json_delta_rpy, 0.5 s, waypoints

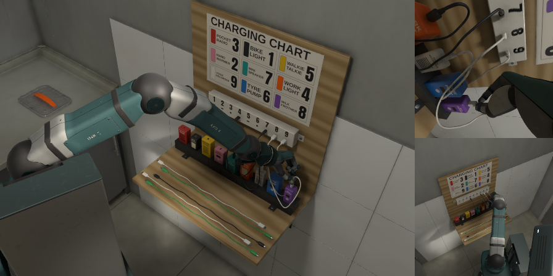R -131 -703 991, -49 -24 -84, 33 -94 8, 0, tips 15 40 124, 16 55 125, 6 43 70. Base. Camera -767 -11 1989, 64 -37 -67, -51 -86 0

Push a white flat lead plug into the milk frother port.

{"arm": {"position": {"x": -0.7, "y": 1.2, "z": -5.5}, "rotation": {"roll": 0.1, "pitch": -0.1, "yaw": 0.1}, "thumb": {"thumb_x": 2.0, "thumb_y": 17.0, "thumb_z": -6.0}, "index": {"index_x": 3.0, "index_y": -17.1, "index_z": -7.0}, "middle": {"middle_x": 0.0, "middle_y": 0.1, "middle_z": -4.7}}}
